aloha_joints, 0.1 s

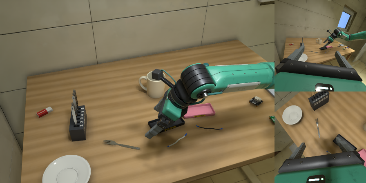R joints 3 63 -8 130 -135 78 39, 503 -389 145, 54 0 -84, 1 -100 1, 110. L joints 30 17 -17 105 -82 71 -47, 567 24 297, 4 -100 -7, -100 -4 2, 110. Torso joints 725. Camera 389 160 714, 23 -74 -63, -96 -28 -2
[0.525, 0.289, -0.303, 1.840, -1.438, 1.232, -0.817, 1.00, 0.053, 1.105, -0.145, 2.273, -2.352, 1.366, 0.684, 1.00, 0.725]

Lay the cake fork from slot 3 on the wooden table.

[0.526, 0.289, -0.303, 1.839, -1.438, 1.232, -0.817, 1.00, 0.061, 1.110, -0.142, 2.274, -2.332, 1.379, 0.684, 1.00, 0.725]
